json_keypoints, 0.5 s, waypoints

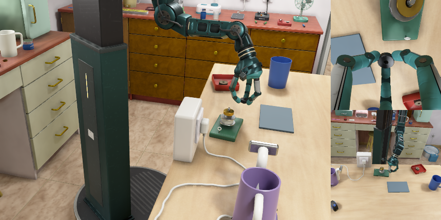R 244 -406 90, 0 0 -100, 4 100 0, 25, tips 0 -21 152, 18 10 152, -17 10 153. Base. Camera -716 -1134 638, 56 69 -46, 78 -62 2
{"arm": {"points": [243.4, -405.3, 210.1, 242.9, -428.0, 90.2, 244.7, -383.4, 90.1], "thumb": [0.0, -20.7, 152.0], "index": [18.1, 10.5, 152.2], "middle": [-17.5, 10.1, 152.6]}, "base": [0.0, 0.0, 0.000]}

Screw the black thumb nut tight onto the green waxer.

{"arm": {"points": [155.8, -417.0, 238.9, 155.7, -432.3, 119.0, 155.5, -402.4, 118.9], "thumb": [0.0, -14.2, 150.2], "index": [9.9, 5.9, 148.4], "middle": [-9.2, 5.5, 148.7]}, "base": [0.1, 0.0, 0.000]}
